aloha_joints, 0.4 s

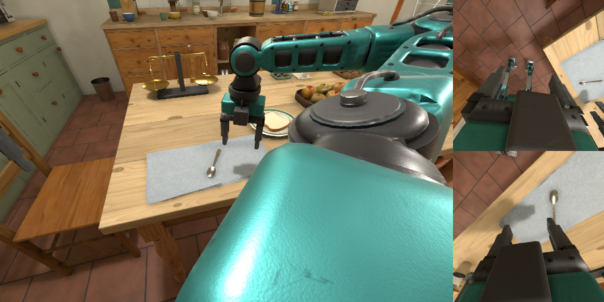R joints 71 111 -75 130 93 -83 -89, 249 -439 126, 0 0 -100, 95 31 0, 75. L joints 103 5 -86 76 102 -98 73, 451 -42 242, 0 0 -100, 0 -100 0, 94. Torso joints 135. Camera 82 -73 446, 37 -65 -67, -87 -50 0
[1.804, 0.079, -1.498, 1.325, 1.777, -1.714, 1.271, 1.00, 1.242, 1.937, -1.315, 2.261, 1.626, -1.455, -1.549, 0.79, 0.135]

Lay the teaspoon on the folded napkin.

done
